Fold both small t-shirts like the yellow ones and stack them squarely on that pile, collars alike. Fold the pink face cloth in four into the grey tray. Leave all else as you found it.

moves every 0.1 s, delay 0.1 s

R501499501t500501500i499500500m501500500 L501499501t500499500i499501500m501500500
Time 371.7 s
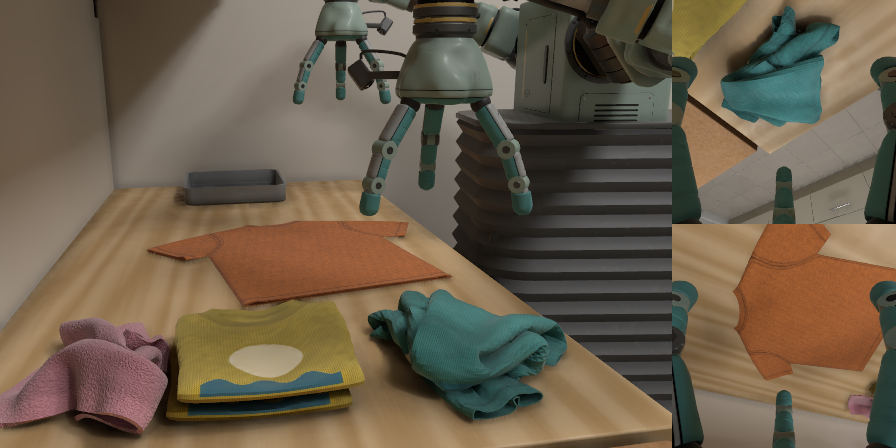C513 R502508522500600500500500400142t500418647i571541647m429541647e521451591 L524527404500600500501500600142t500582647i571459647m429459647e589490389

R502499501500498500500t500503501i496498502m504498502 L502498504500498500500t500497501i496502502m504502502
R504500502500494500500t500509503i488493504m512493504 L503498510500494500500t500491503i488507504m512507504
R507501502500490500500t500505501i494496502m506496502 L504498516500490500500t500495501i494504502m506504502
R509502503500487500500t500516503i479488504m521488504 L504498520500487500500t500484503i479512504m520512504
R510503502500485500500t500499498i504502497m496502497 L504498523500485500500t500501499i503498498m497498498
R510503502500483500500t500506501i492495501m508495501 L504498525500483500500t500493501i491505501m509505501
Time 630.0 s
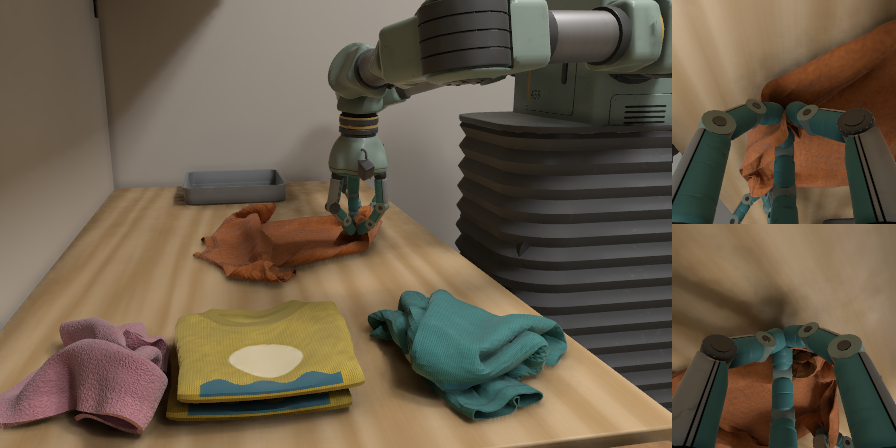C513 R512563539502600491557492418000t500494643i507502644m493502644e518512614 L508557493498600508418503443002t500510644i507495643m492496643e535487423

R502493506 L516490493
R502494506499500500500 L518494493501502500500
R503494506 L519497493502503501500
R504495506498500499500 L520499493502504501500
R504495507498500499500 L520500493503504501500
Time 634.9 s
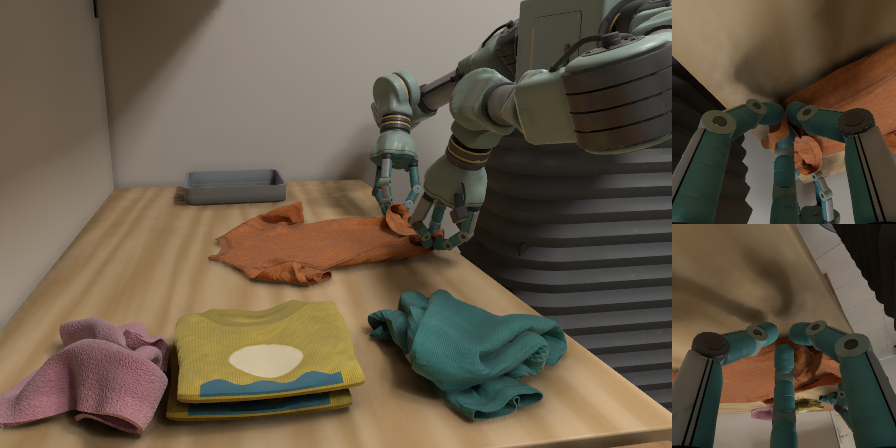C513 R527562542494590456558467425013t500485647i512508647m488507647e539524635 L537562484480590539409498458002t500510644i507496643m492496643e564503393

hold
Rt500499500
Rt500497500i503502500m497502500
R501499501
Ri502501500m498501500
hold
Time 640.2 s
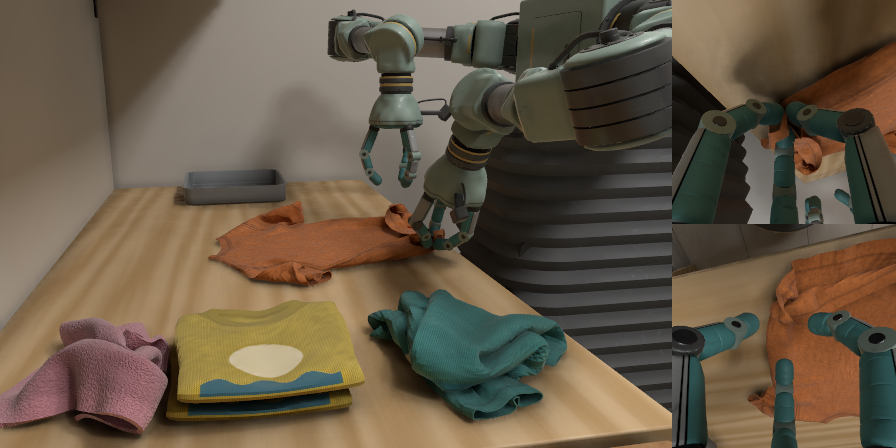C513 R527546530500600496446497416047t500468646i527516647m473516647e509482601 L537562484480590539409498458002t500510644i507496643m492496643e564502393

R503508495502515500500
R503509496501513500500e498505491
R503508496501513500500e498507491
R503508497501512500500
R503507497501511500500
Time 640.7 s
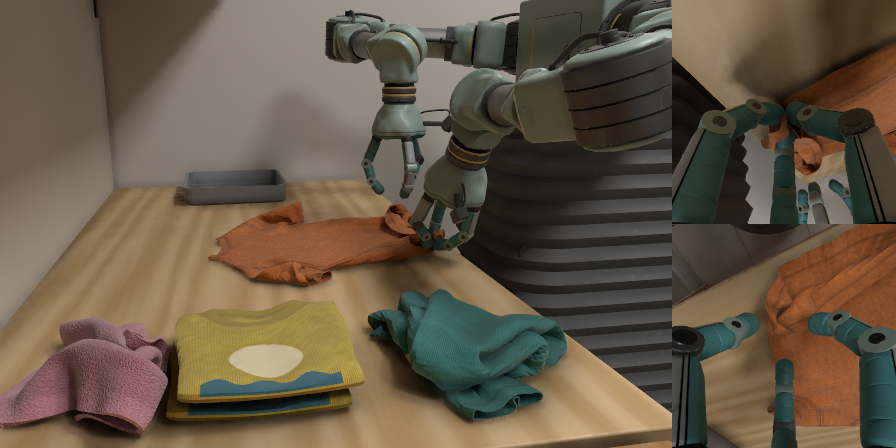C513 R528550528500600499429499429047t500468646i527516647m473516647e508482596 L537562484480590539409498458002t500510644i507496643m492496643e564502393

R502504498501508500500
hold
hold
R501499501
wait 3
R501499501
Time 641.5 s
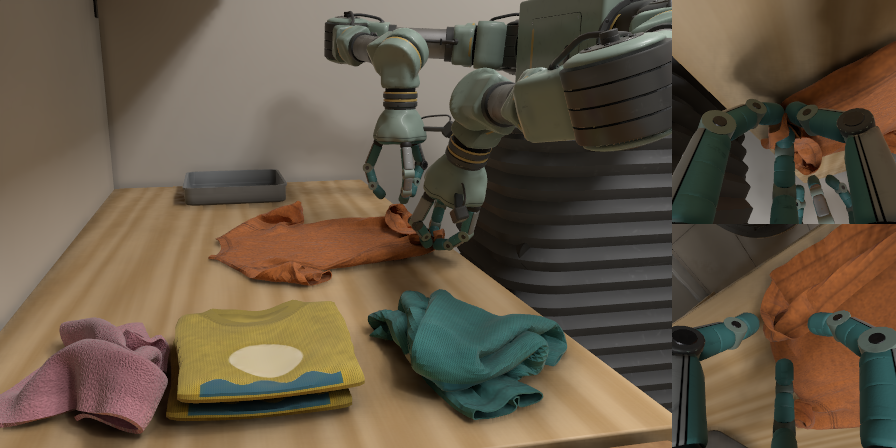C513 R528552527500600500423500436047t500468646i527516647m473516647e508482594 L537562484480590539409498458002t500510644i507496643m492496643e564502393

hold
R501499502
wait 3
R501503500
R501506500
R501511500
R501513500499500500500
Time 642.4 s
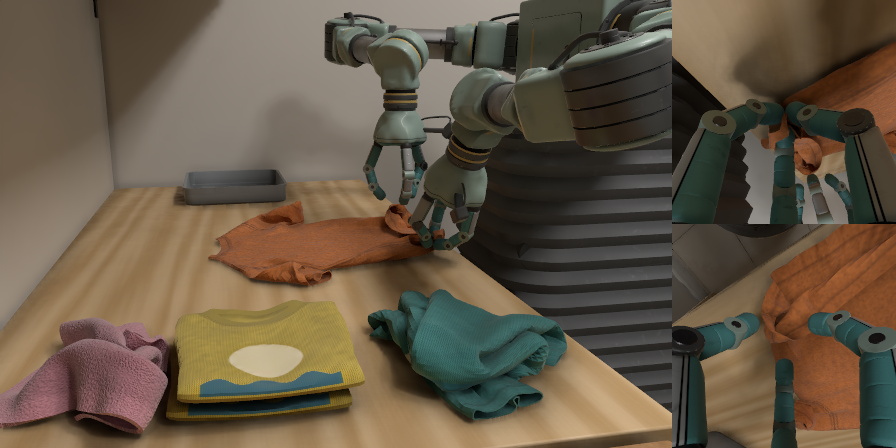C513 R528553528500600500423500436047t500468646i527516647m473516647e508483594 L537562484480590539409498458002t500510644i507496643m492496643e564502393

R501514500
R500514500
R500513501
R500510501
R501506501
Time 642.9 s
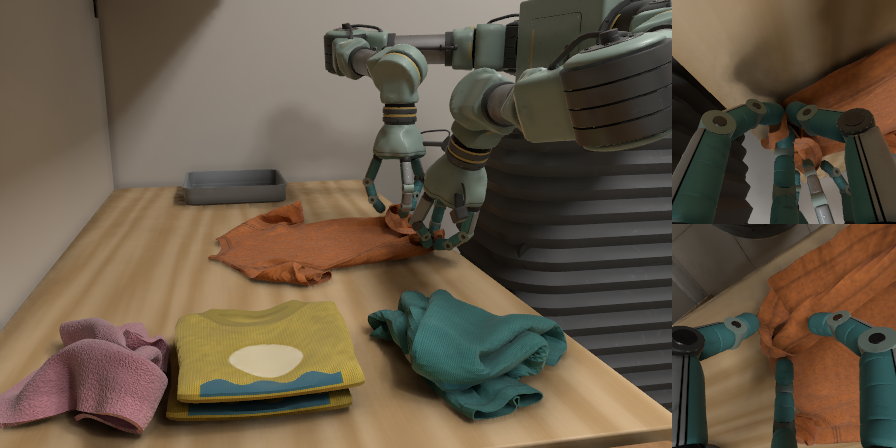C513 R528559527500600499423500436047t500468646i527516647m473516647e507489594 L537562484480590539409498458002t500510644i507496643m492496643e564502393

hold
hold
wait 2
Rt500502500i498499500m501499500
Rt500512496i485491494m515491494
Rt500521492i473484486m527484487
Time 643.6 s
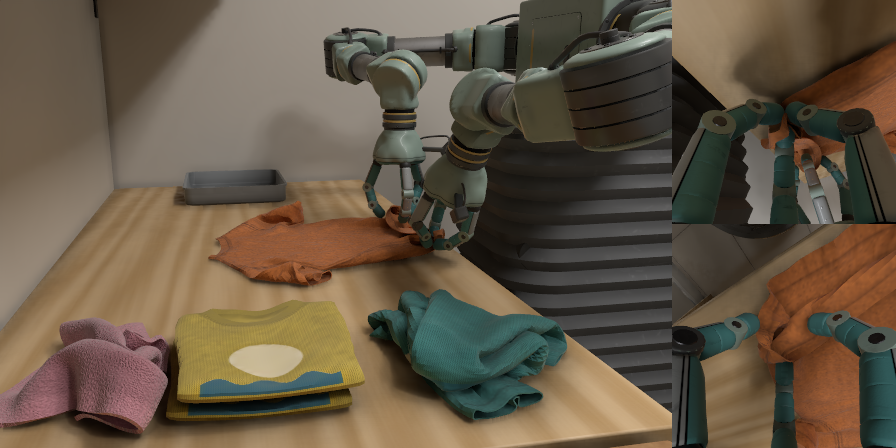C513 R528560527500600499423500436045t500469646i526515647m474516647e508490594 L537562484480590539409498458002t500510644i507496643m492496643e564502393

Rt500525488i469482480m531482481
Rt500519492i477487486m522487486
Rt500510497i486494494m514493494
Rt500511496i485493493m515493493
Rt500514493i483492490m517491490
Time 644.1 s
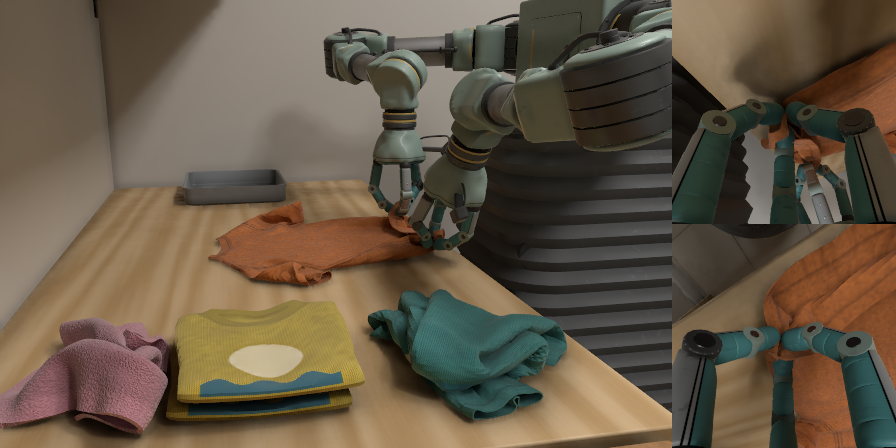C513 R528560527500600499423500436003t500487642i507502639m492503640e508490594 L537562484480590539409498458002t500510644i507496643m492496643e564502393

Rt500519491i479490488m521490487
Rt500517493i482492491m518492491
Rt500520490i479490487m521490487
Rt500522488i476488483m524488483
Rt500523486i475487481m526486481
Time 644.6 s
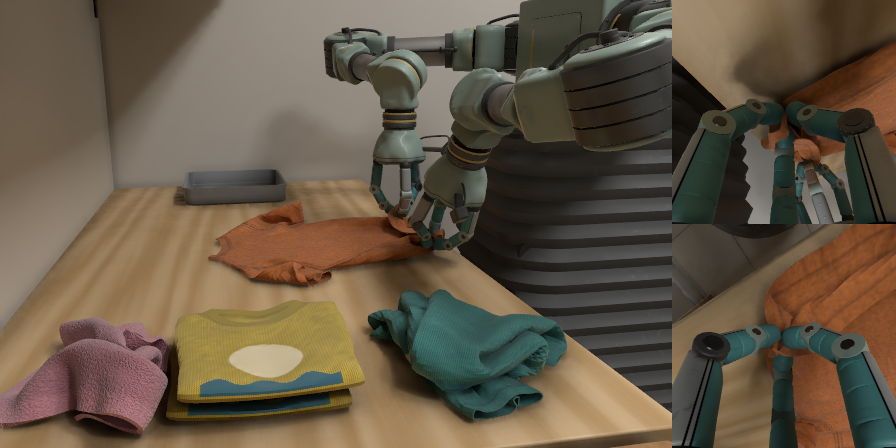C513 R528560527500600499423500436002t500488645i507502642m492503643e508490594 L537562484480590539409498458002t500510644i507496643m492496643e564502393

Ri474486480m526486480
hold
Rt500523485i474486479m526485479
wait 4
R502497503499497500500 L501498500
R502496505498493501500 L501497500
R502494508497490501500 L502496499500500499500
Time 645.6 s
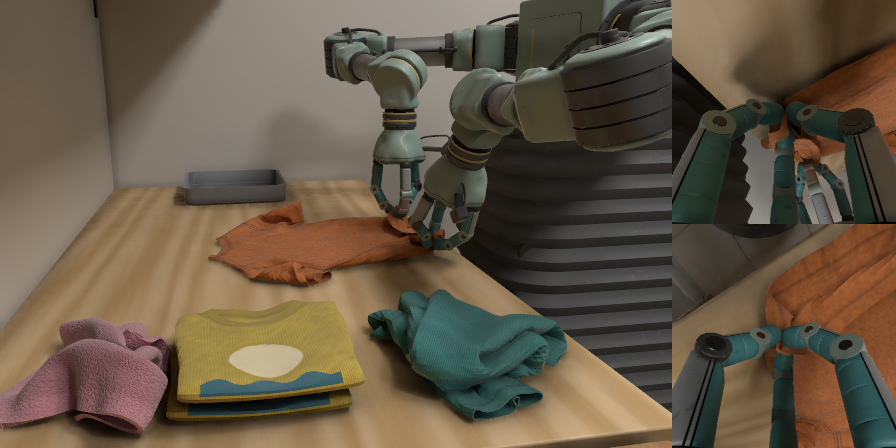C513 R528560528500600499424500435002t500489645i507503643m493504644e508490594 L537562484480590539409498458002t500510644i507496643m492496643e564502393

R502494509496488501500 L502495499
R503493509496487500500 L502495499500500498500
R503494510495486500500 L502495499
R503494510495485500500e508512522 L502495499501500498500
R503494511494483501500e509512526 L502495498
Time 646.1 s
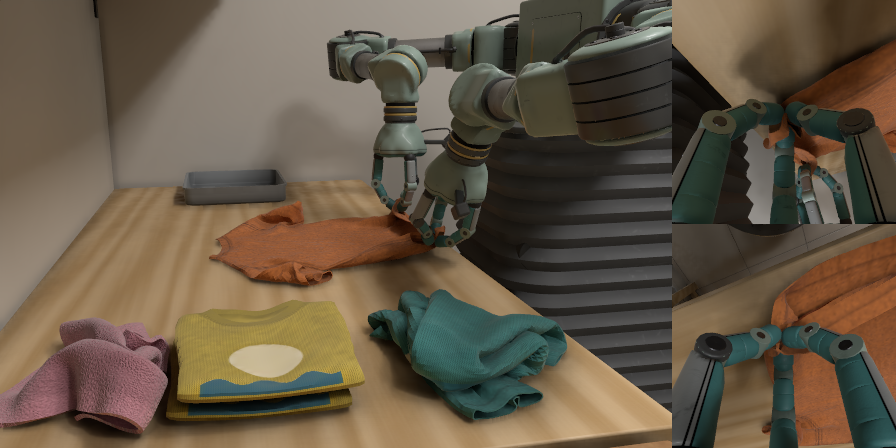C513 R529558531500600493437495422002t500489645i507502643m493504644e509491601 L538560483482590539409500458002t500510644i507496643m492496643e564501392

R502494512494482501500e510511527 L502496498501501498500
R503496512494481501500e511513526 L503497498500501498500
R502496512494480501500e512513527 L503497498500501498500
R502497512493479502500m526485478 L503497498500500498500
R502499512493479503500 L503498498500500498500
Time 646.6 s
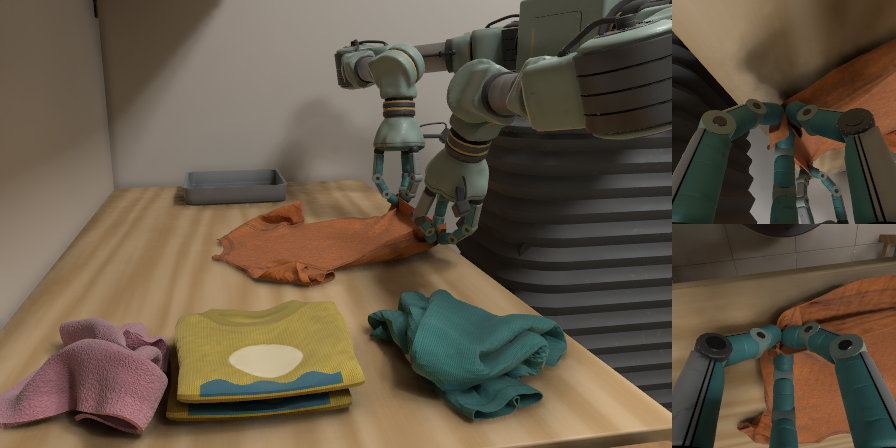C513 R530556535502599485461487409002t500489645i507502643m493504644e514496612 L538559482485590540409503459002t500510644i507496643m492496644e565499391

R502500511492480503500 L503498499500499498500
R502500510492480504500 L503499498500499498500
R502501510492481504500 L503500498501498498500
R502502509493481504500 L503500498
R501503509493482504500 L503500498501499498500
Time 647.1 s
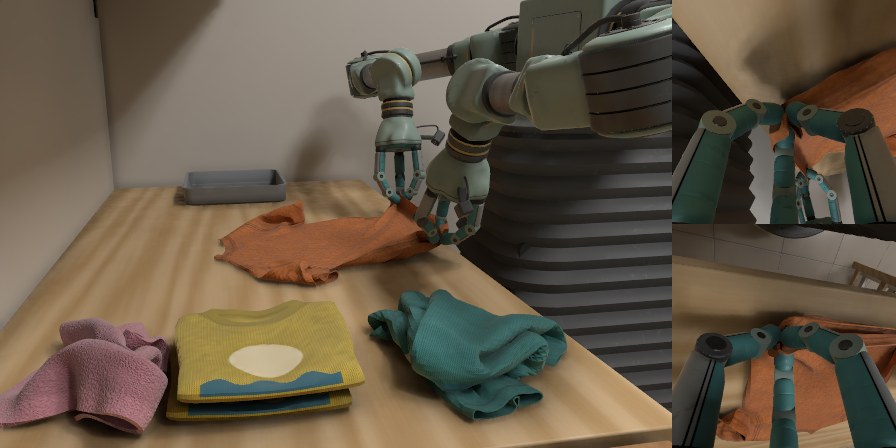C513 R530557539503597474489475404001t500489645i507502643m493504644e521502623 L539559481487590541410506457002t500510644i507496643m492496644e566499391

R501503508494484504500 L503500498500499498500
R501503508494485504500 L503500498500499498500
R501503506495487503500
R501503506495487503500 L502500498500499499500
R501503505496489502500 L502500498500499499500
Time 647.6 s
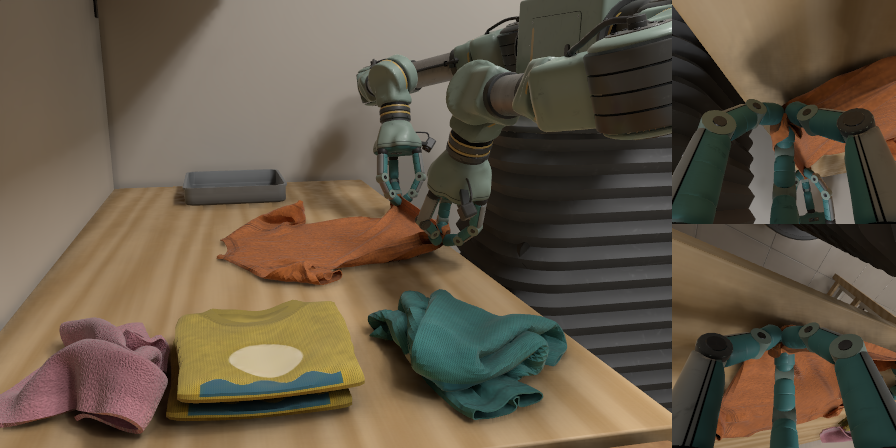C513 R530558542505594467513466407001t500490645i507502643m493505644e527506631 L540560481488590541411508456002t500510644i507496643m492496644e567499390

R501504505496490502500 L502501498
R500502503497493502500 L502500499
Rm526484478
hold
hold
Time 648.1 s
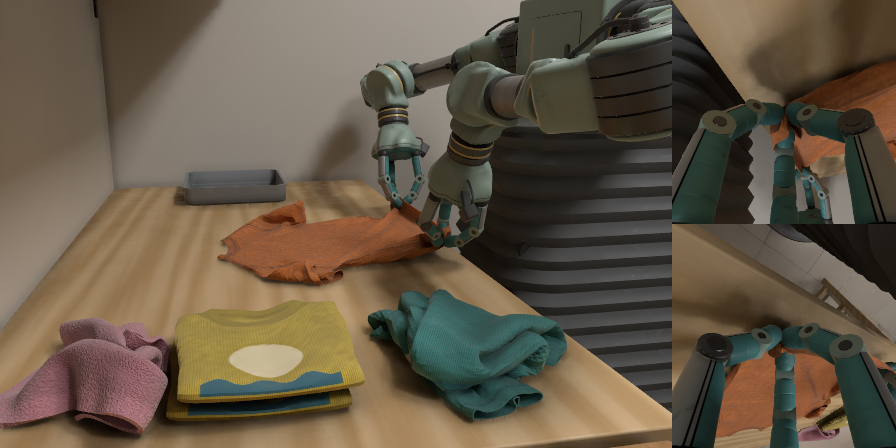C513 R531560543506593463525462411001t500490645i507503643m493505644e531509635 L540560481489590541411509455002t500510644i507495643m492496644e568500390

hold
R501502500 L502502500500500499500
R502505500501501499500 L503504501
R502507500 L503507502
R502507500 L503507502
R502505500
L502502500
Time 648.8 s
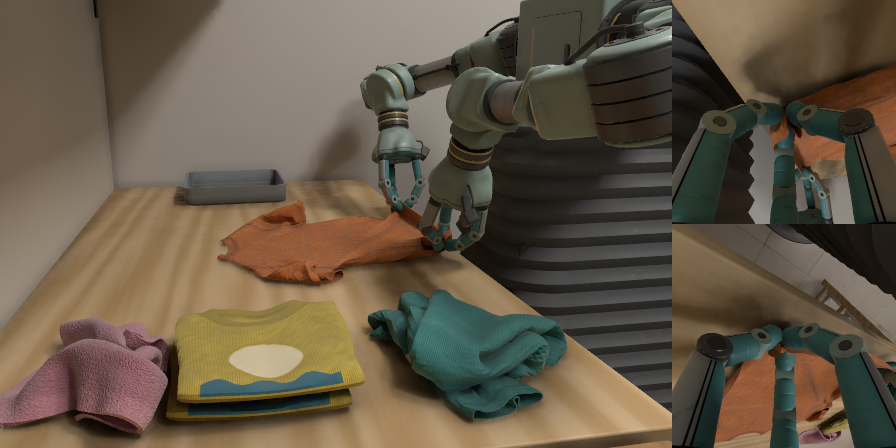C513 R531562543507593463524463410001t500490645i507503643m493505644e531510634 L541562481489591541411510455002t500510644i507495643m492496644e567502390

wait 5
Lt500482489i478513482m524513482
Lt500491495i488507492m513507492
Lt500505501i505498501m497497501
L501498499t500510503i510495503m491494503
Lt500511503i512494504m490493503
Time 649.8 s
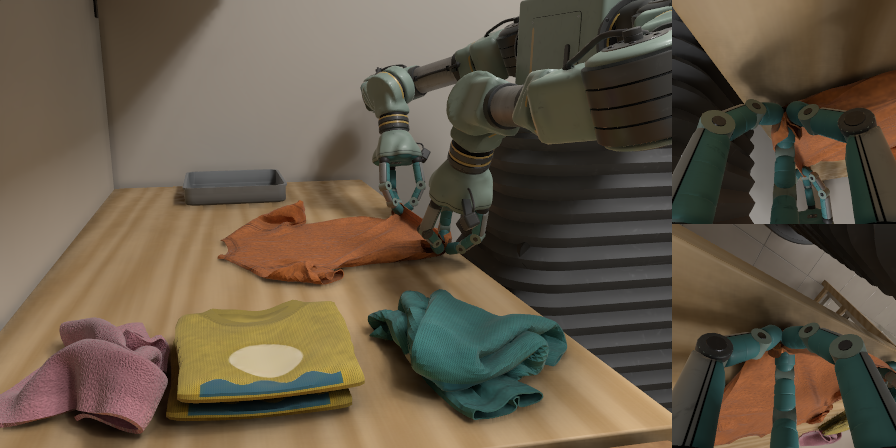C513 R531563543507593463524463410001t500490645i507502643m493505644e532511634 L541563481490591541411510455007t500512644i509494644m489495645e567502390

L500498500t500507502i509495503
Lt500502501i503498501m497498501
Lt500499500
Lt500502500i502499500m498499500
hold
hold
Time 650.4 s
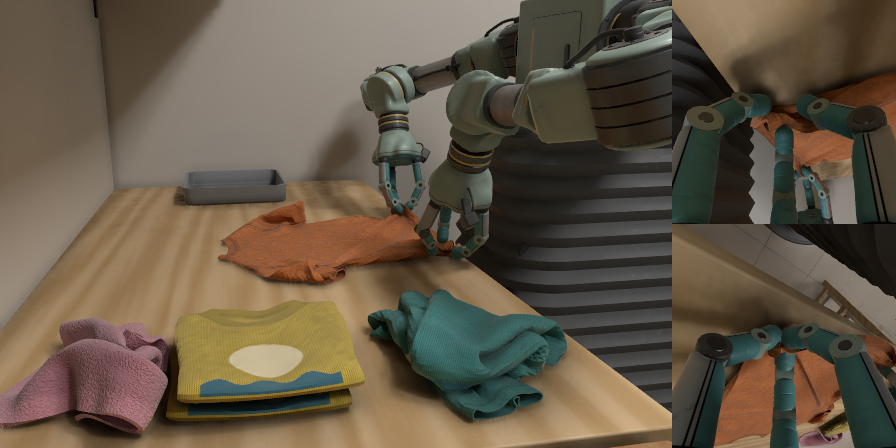C513 R531563543507593463524463410001t500490645i507502643m493505644e531511634 L541563481490591541411510455027t500521647i519489647m481489647e567502390

hold
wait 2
L503492497499500500500t500501500m499499500
L504485494497500500500t500503500i502499500m498499500
L504478491496500500500
L503476492495501499500m498499500
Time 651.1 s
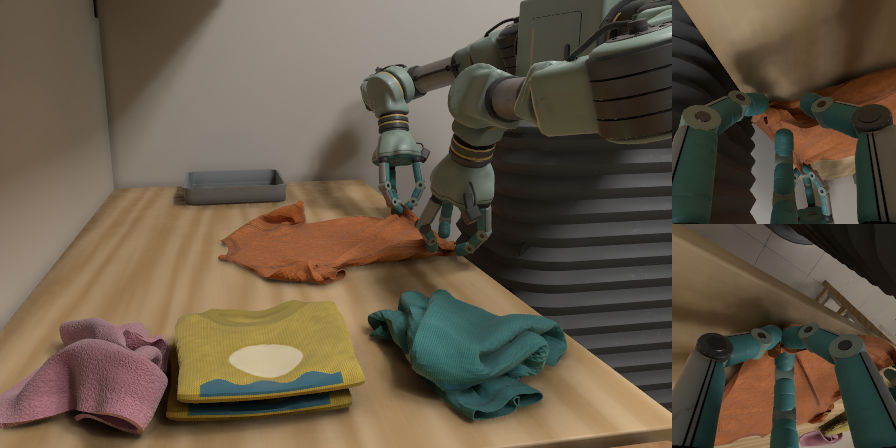C513 R531563543507593463524463410001t500490645i507502643m493505644e531511634 L541560480490591539411509455033t500525647i521488647m479488647e568500390

L500473495494502499500
L496472499493504499500t500501500i501499500m499499500e483472507
L490470501492505499500e477470513
L484470502492505498500i501499500m499499500
L478471504492505498500
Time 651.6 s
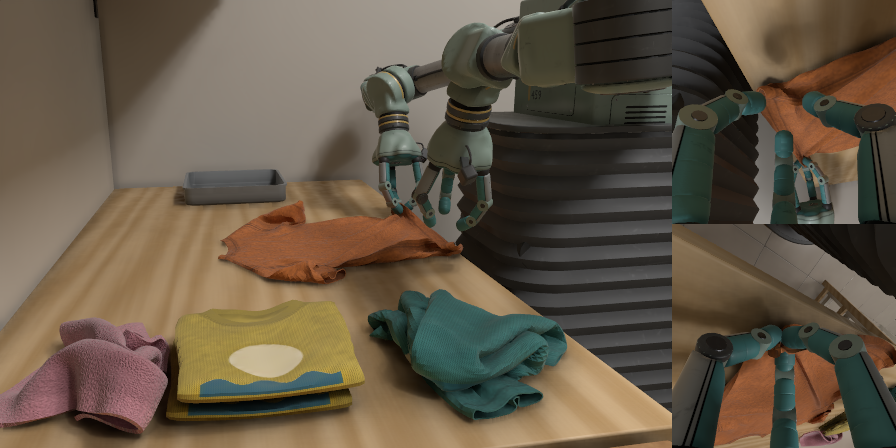C513 R531563543507593463524463410001t500490645i507502643m493505644e531511634 L540549478492595531409506458036t500527647i523487647m477487647e564490392

L474473505492505498500t500501500i501499500
L471476506492505499500
L470479507493505499500
L471483507494504499500i501500499
L474486507495503499500
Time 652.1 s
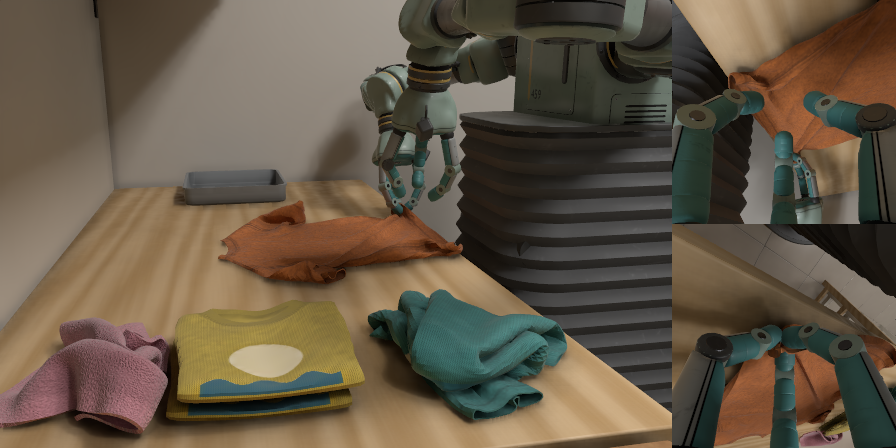C513 R531563543507593463524463410001t500490645i507502643m493505644e532510634 L528539480496598521407504464039t500527647i524486647m477486647e553479400

L483491505497502500500
hold
hold
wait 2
R500499499
R500499498500499500500 B500500497
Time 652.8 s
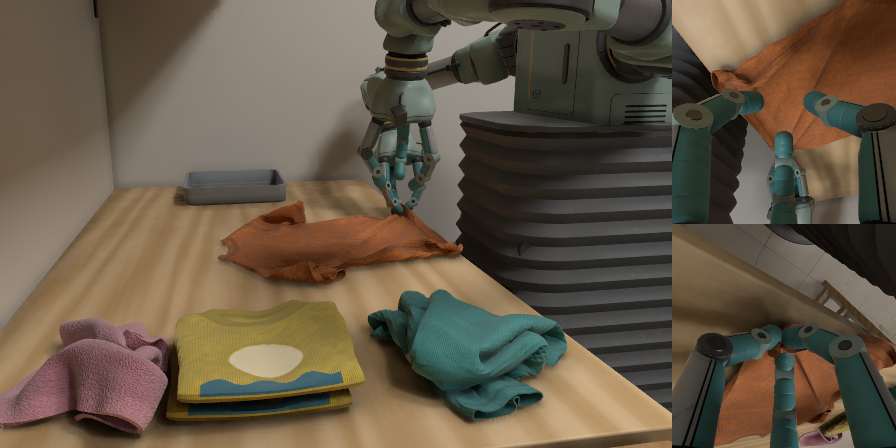C513 R531563543507593463524463410001t500490645i507502643m493505644e532510634 L522536482497598517406503467039t500527647i524486646m477486647e548475406

R500499496 B500500494
R500499494500498500500 B500500491
R499499492500497500500 B500500488
R498499490500496500500 B500500485
R498499488500496500500 B500500483
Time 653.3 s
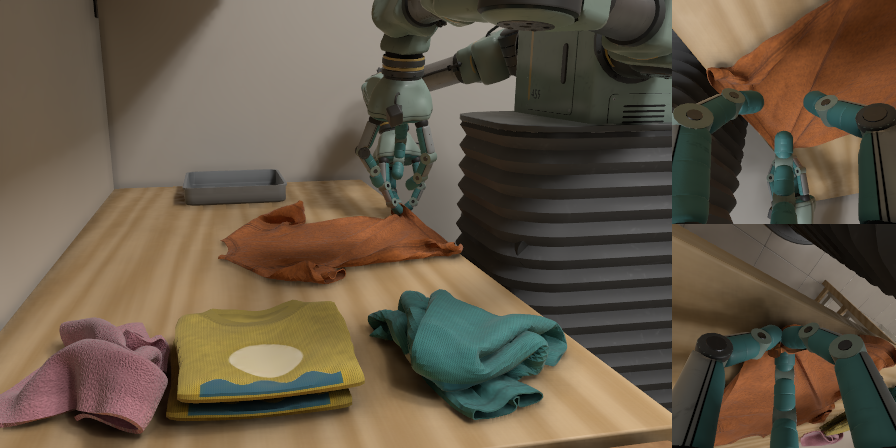C513 R531563543507593463523463410001t500490645i507502643m493505644e533511634 L522537484497598518405503469039t500527647i524486646m477486647e545476407

R498499486500496500500 B500500481
R498498485500495501500 B500500479
R498498484500494501500 B500500477
R498499483500494501500 B500500477
R497499483500494500500 B500500476
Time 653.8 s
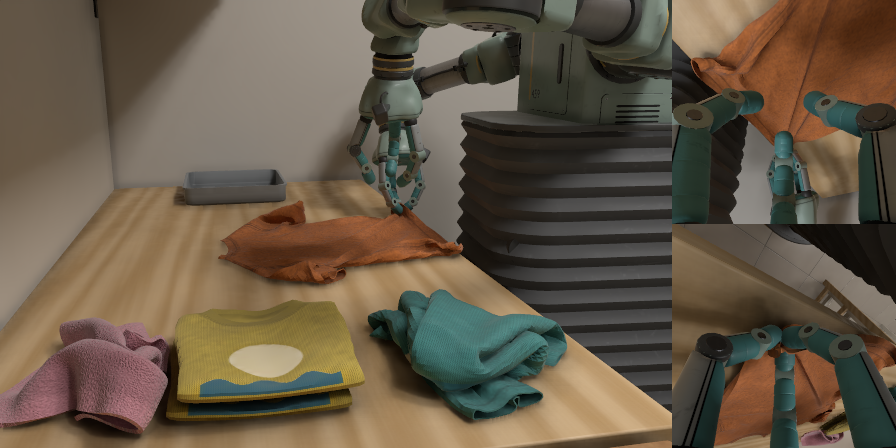C513 R531563543506593463523463410001t500490645i507502643m493505644e536512634 L519537491499598518403503475039t500527647i524486646m477486647e537476412

R497499482500494500500 B500500476
R497499483500494500500 B500500476
R498499483500494500500 B500500477
R498499484500495500500 B500500478
R498498485500495500500 B500500479
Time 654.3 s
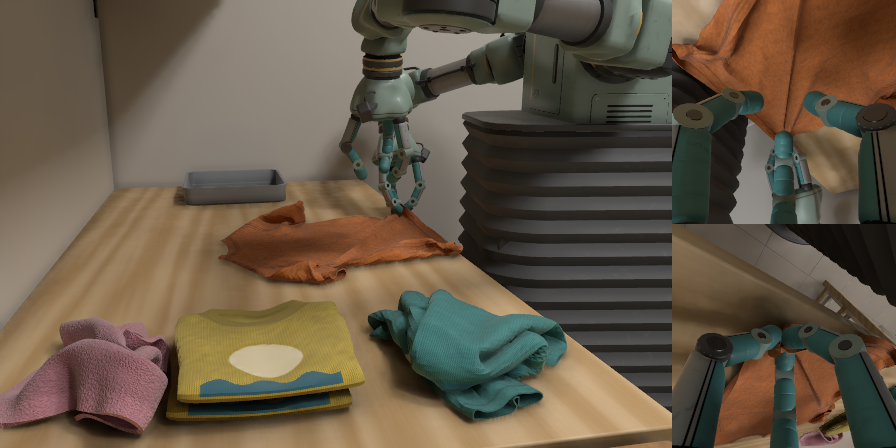C513 R531563543507593464524463410001t500490645i507502643m493505644e539512634 L517537499500598518401503484039t500527647i524486646m477486647e528476419

R498498486500496500500 B500500481
R498498487500496500500 B500500484
R499499489500497500500e493505489 B500500486
R499499491500497500500 B500500489
R500499494 B500500492
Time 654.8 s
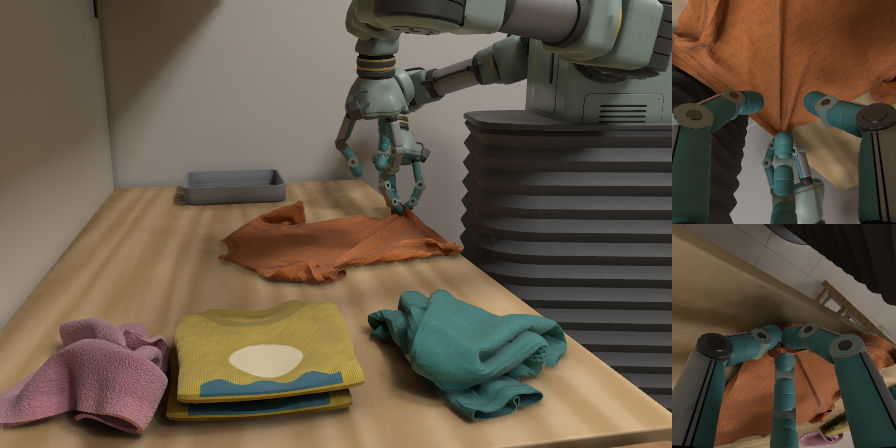C513 R531563543507593464523463410001t500490645i507502643m493505644e542513633 L515537505501598518401503490039t500527647i524486646m477486647e522476425

R500499496 L501498500 B500500495
R500499498500499501500
hold
hold
hold
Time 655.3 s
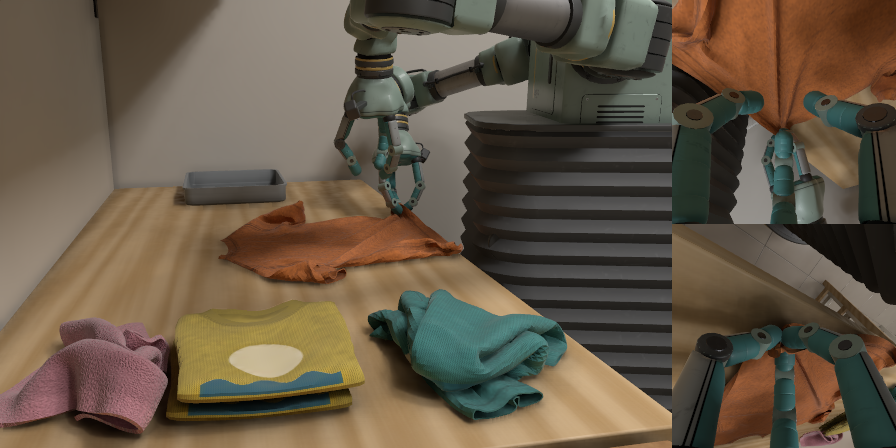C513 R531563543507593464524463410001t500490645i507502643m493505644e542514632 L515536507502598518400503492039t500527647i524486646m477486647e520475427

L494498506
L487498512500499500500
L479498518499498501500
L475498522
L471497525499498501500
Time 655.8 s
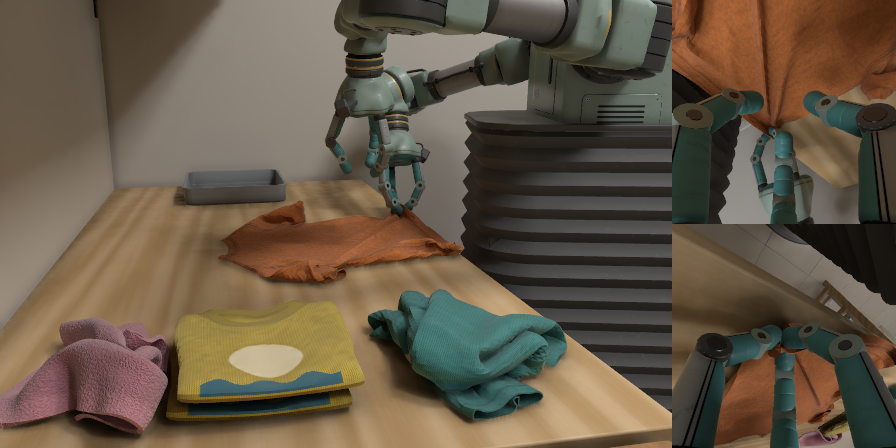C513 R531563543507593464524463410001t500490645i507502643m493505644e542514632 L510536511501598517400503491039t500527647i524486646m477486647e519475430

L467496529499498501500
L464496531499497501500
L462496533499497501500
L462496532499497501500
L464496531499497501500
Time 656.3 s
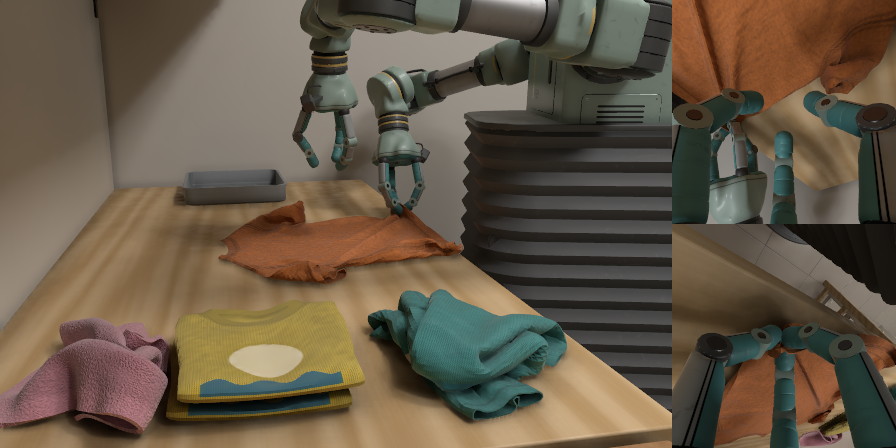C513 R531563543506593464524463410001t500490645i507502643m493505644e542514632 L495535524500599516401502487039t500527647i524486646m477486647e513474444

L467496528499497502500
L471497525
L474497521499498502500
L479497518
L486498512
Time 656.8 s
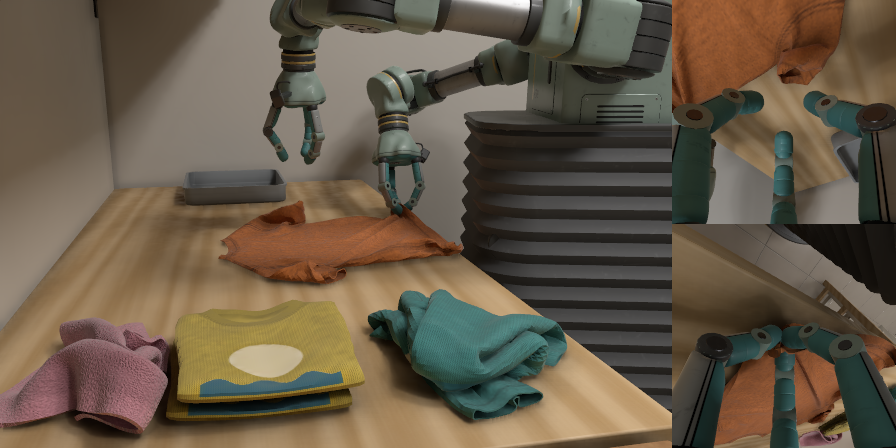C513 R531563543506593464524463410001t500490645i507502643m493505644e542514632 L482534535498599514401501484039t500527647i524486646m477486647e510473460

hold
hold
hold
L501499499500503500500m499500499
L501500499499507501500
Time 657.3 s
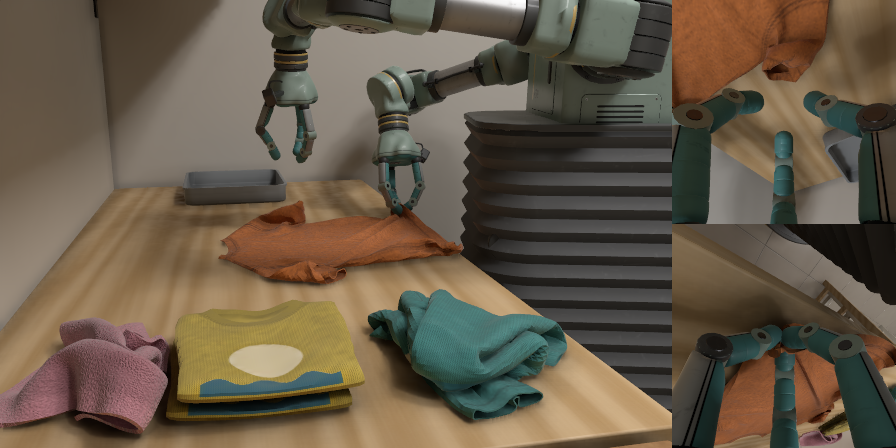C513 R531563543506593464524463410001t500490645i507502643m493505644e542514632 L479534538498599514401500483039t500527647i524486646m477486647e510473465

L502502499499511501500
L502503500499513501500
L502503500499514501500
L502504499498515501500
L502505499498516501500
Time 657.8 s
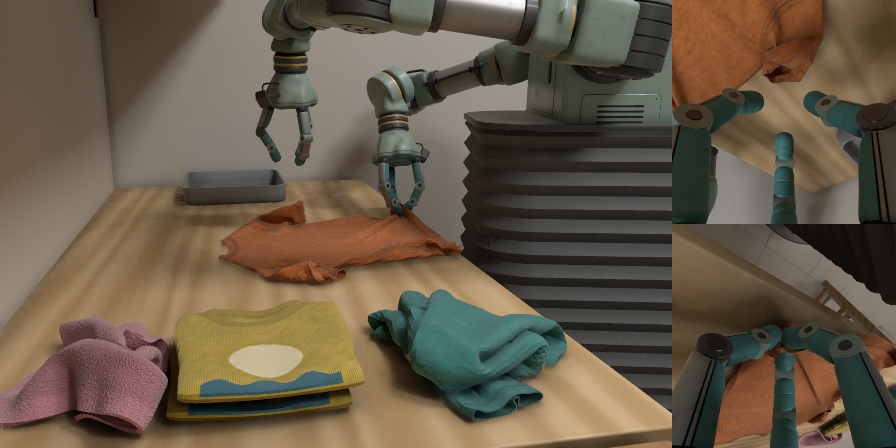C513 R531563543506593464524463410001t500490645i507502643m493505644e542514632 L480536538499599512400499500039t500528647i524486646m476486646e510473466

L502506499498518501500t500501499
L502507500498519502500
L502509499498520502500t500501500
L502510499497521502500
L503511499497522501500
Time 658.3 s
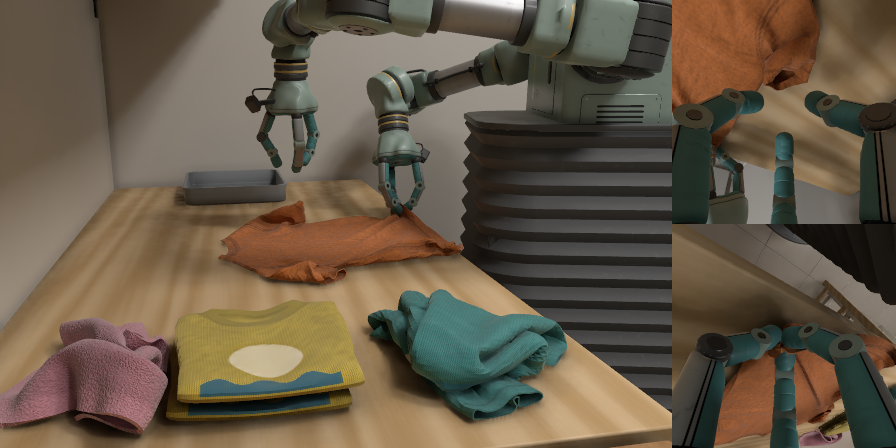C513 R531563543506593464524463410001t500490645i507502643m493505644e542514632 L480539537499600510404497526040t500529646i524486646m476486646e510473468

L503511499497523501500
L503512499498523501500m499499501
L503512500498523502500
L502512500498522502500i501499500
L502512499498521502500
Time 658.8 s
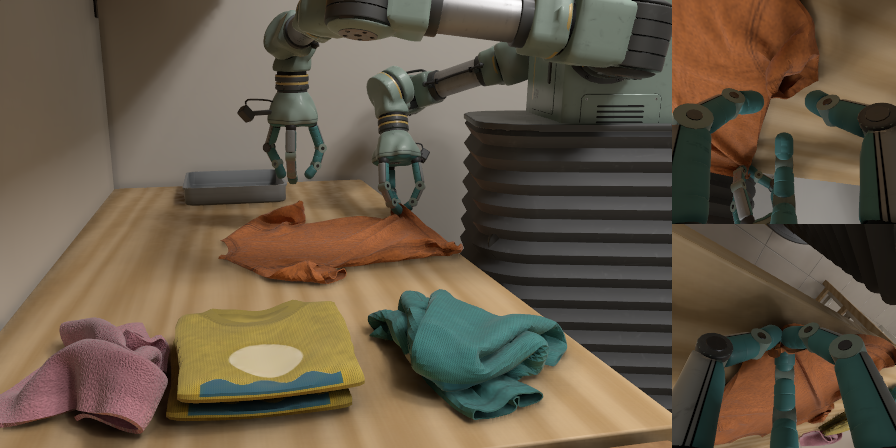C513 R531563543506593464524463410001t500490645i507502643m493505644e542514632 L481545537500600506418497557041t500529647i524486646m475486647e509475470

L502511499498519501500
L502511499498518501500
L502511499498516500500
L502510499498515500500
L502510499498514500500
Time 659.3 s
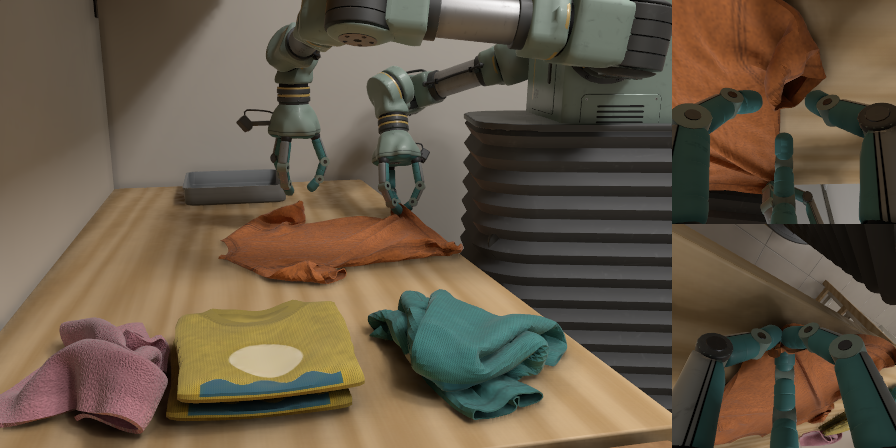C513 R531563543506593464524463410001t500490645i507502643m493505644e542514632 L481550537500600503436498577042t500529647i525485646m475485647e509476472

L503510499498513500500
L502509499498511500500
L502506499499508500500
hold
hold
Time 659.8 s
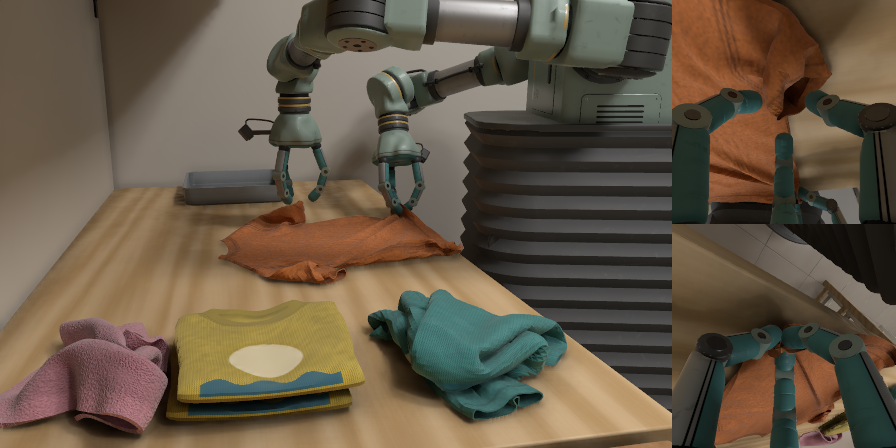C513 R531563543506593464524463410001t500490645i507502643m493505644e542514632 L481554537500600500450500586042t500529647i525485646m475485647e509478474

hold
L501501499
L502504499
L502508498
L503510498
L502512498
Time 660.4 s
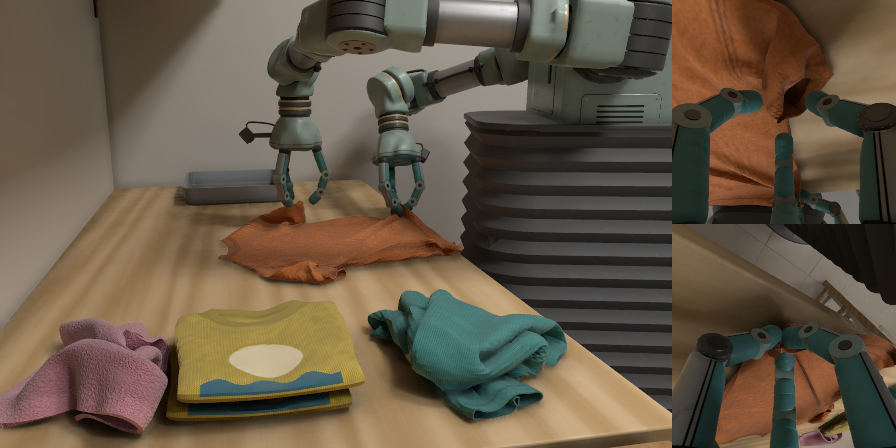C513 R531563543506593464524463410001t500490645i507502643m493505644e542514632 L482556537500600500450500587042t500529647i525485646m475485647e509479474

L502512498500500501500
L502511497
L502508498
L502505498
hold
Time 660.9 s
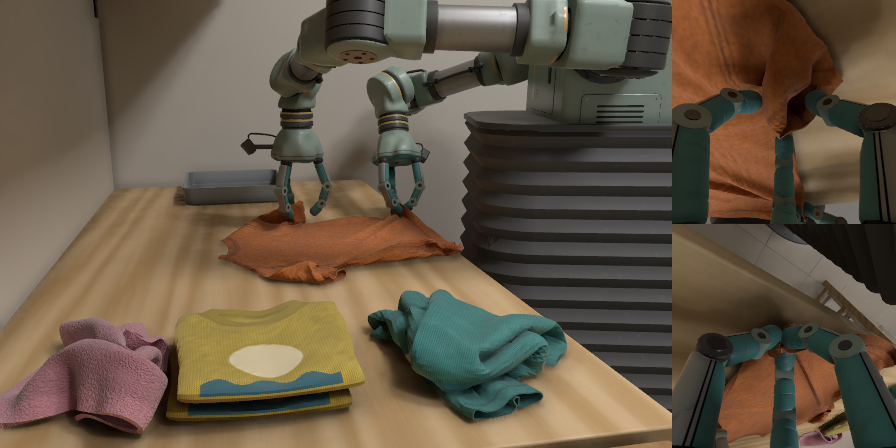C513 R531563543506593464524463410001t500490645i507502643m493505644e542514632 L482561536500600500450500587042t500529647i525485646m475485647e509483473

hold
hold
Lt500497500i497502501m503502500
Lt500493498i493504498m509505497
Lt500497500i498501500m503502500
Lt500492497i491505496m510506496
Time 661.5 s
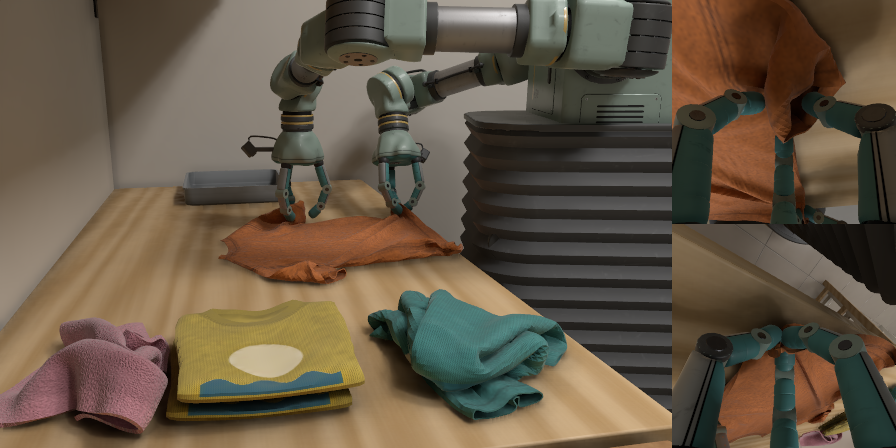C513 R531563543506593464524463410001t500490645i507502643m493505644e542514632 L482562536500600500450500587032t500524646i521487646m479488646e509483473

Lt500498501i498501501m501500501
Lt500496499i494504498m506503498
Lt500501502i501499502m498499502
Lt500501501m498499501
Lt500498501i500500502m500500502
Lt500497499i497502499m504502499
Lt500488495i486509493m515509493
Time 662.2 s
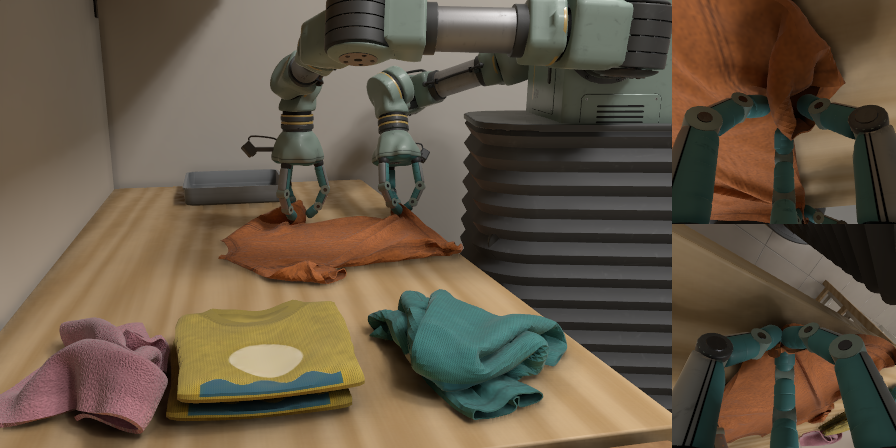C513 R531563543506593464524463410001t500490645i507502643m493505644e542514632 L482562536500600500450500587026t500521647i518489647m482490646e509483473

Lt500496499i495503498m505503498
Lt500490496i488507494m512507494
Lt500484491i481511487m518510487
Lt500479487i476514481m523513481
Lt500482489i479512483m521512483
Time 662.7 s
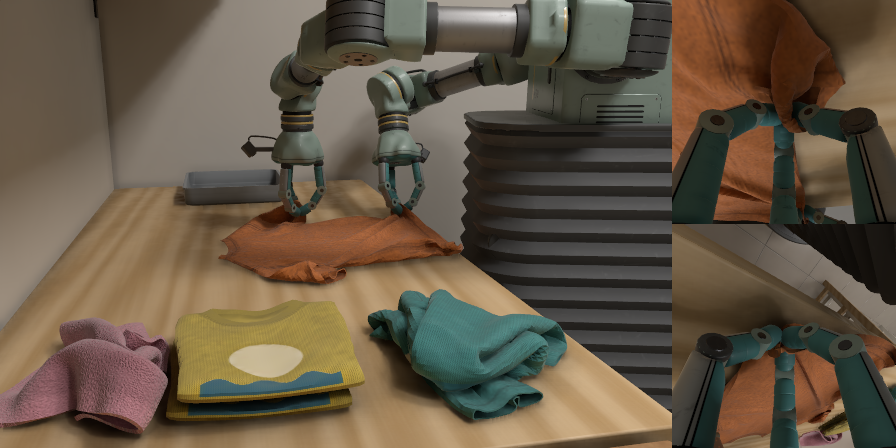C513 R531563543506593464524463410001t500490645i507502643m493505644e542514632 L482562536500600500450500587000t500510643i506496641m494496642e509483473

hold
Lm521513483
Lt500482489
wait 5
R502498499501500500500 L500495500
R503496499 L498490501
R504495498502500501500 L496486502
R504494498503500501500 L495484502
R504494498504500501500 L494483503
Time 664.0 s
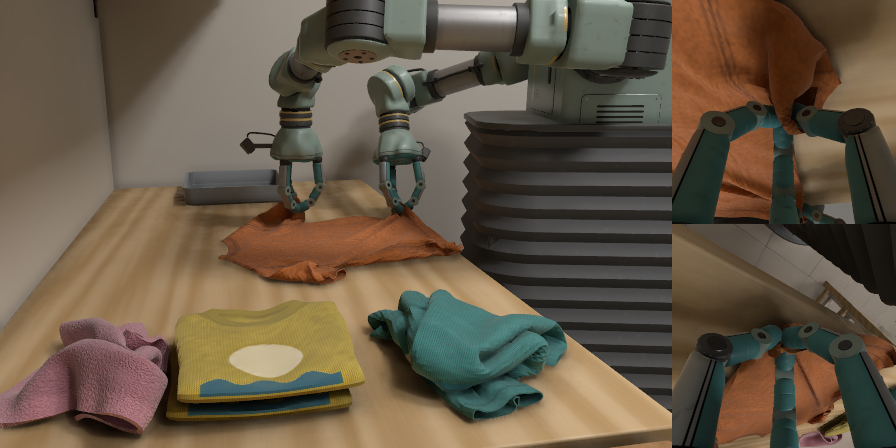C513 R531562543506593464524464410001t500490645i507502643m493505644e542513632 L481559537500600500450500587000t500509643i505495641m494496642e509482474

R504494499504500500500 L492482504
R505494498504500500500 L490482505499500499500
R506494498504500501500 L489483506498500499500
R505494498504500501500 L487484506497500499500
R505494498504500501500 L487485506496500500500
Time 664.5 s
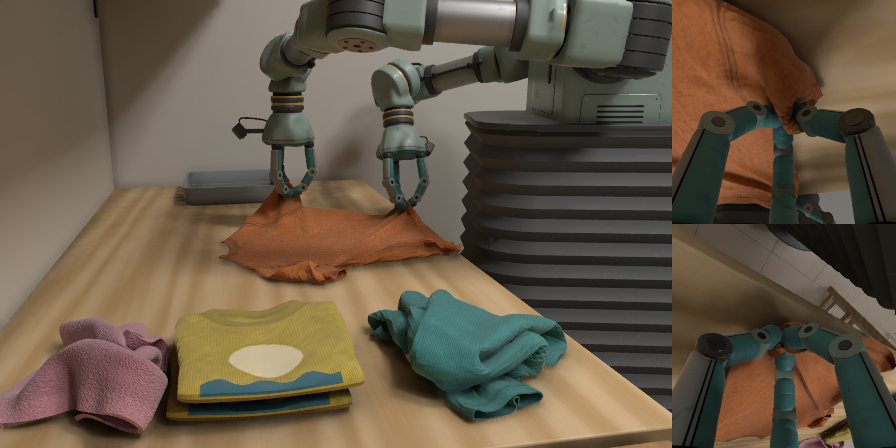C513 R533560542506595470524469408001t500490645i507502643m493505644e539509629 L477553539500600499450501587000t500509643i505495641m494496642e509478478

R504495498504500501500 L486487505496500500500
R504496498504500501500 L487489505496500500500
R503497498 L488491505496500500500
R503497499503500500500 L490493504
L493495502498500500500
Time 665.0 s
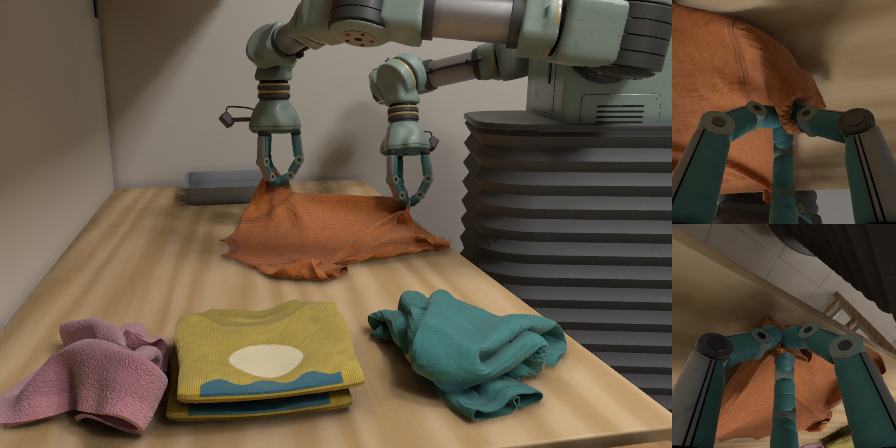C513 R534559542504597475525475406001t500490645i506502643m493505644e536505626 L472548541501600493450506587000t500509643i505495641m494496642e511476488

R502498499 L497497501
hold
hold
hold
hold
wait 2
